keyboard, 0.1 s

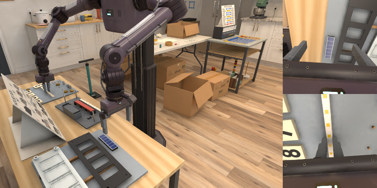R -676 591 1223, -5 100 -6, 71 8 70, 13. L -102 462 637, 0 100 0, -71 0 -71, 110. Base. Camera 618, -1 46 89, 100 1 0

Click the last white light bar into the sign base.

R> d1 r12 s2 x13
